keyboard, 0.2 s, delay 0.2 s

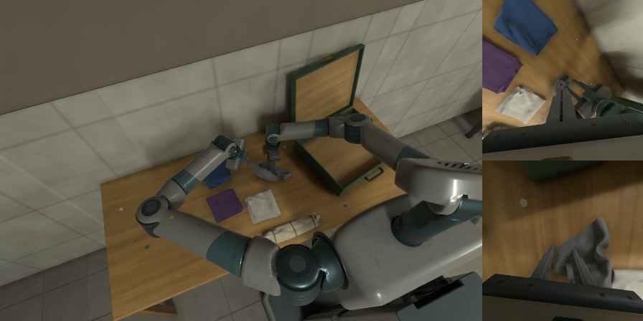R 110 1151 712, 0 100 -1, 15 -1 -99, 41. L -10 991 630, 32 90 31, 26 -39 88, 2. Base. Camera 1168, -3 84 54, 100 4 0

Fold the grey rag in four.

R> r1 s5 x5
